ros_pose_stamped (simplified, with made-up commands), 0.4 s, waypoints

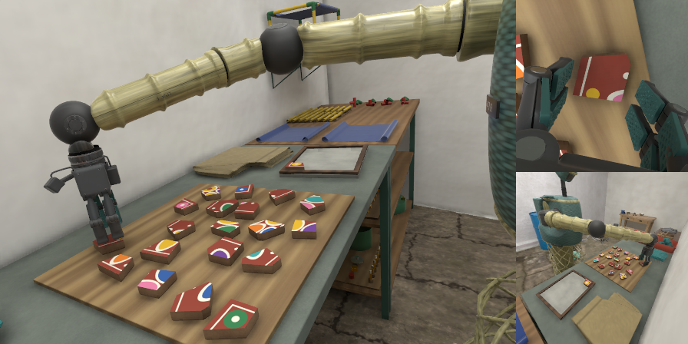R 910 145 57, 0 0 -100, 74 -67 0, 70. Base. Camera 328 579 344, 41 -86 -31, -91 -38 -13
pose: {position: {x: 0.9099, y: 0.1450, z: 0.0566}, orientation: {x: 0.915, y: 0.404, z: -0.003, w: 0.001}}
gripper: {position: 0.0696}
base: {forward: 0.0000, left: 0.0000, turn_left: 0.000}

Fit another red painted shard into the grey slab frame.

pose: {position: {x: 0.9082, y: 0.1444, z: 0.0377}, orientation: {x: 0.915, y: 0.404, z: -0.003, w: 0.001}}
base: {forward: 0.0001, left: 0.0000, turn_left: 0.000}
